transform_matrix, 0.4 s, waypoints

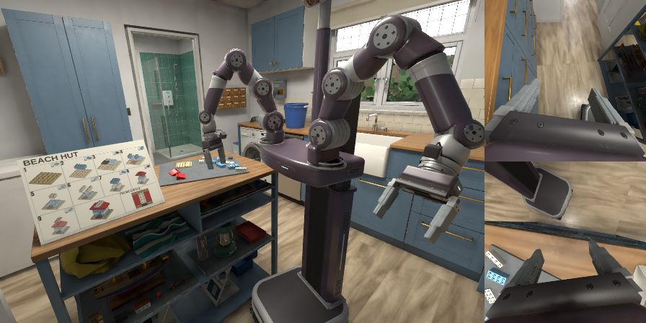R 336 -223 130, -10 15 -98, 82 57 0, 87. L 156 516 182, 67 3 -74, 1 -100 -3, 94. Base. Camera 623 759 464, -37 -88 -31, -91 40 -4
right matrix: -0.564 0.819 -0.103 0.336 0.805 0.573 0.151 -0.223 0.183 0.002 -0.983 0.130; gripper: 0.087
left matrix: 0.743 0.007 0.669 0.156 -0.015 -1.000 0.028 0.516 0.669 -0.030 -0.743 0.182; gripper: 0.094
base: 0.000 0.000 0.000

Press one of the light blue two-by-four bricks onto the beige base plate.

right matrix: -0.160 0.986 -0.037 0.326 0.946 0.164 0.278 -0.293 0.280 0.009 -0.960 0.112; gripper: 0.085
left matrix: 0.743 0.008 0.669 0.156 -0.015 -0.999 0.028 0.515 0.669 -0.031 -0.743 0.182
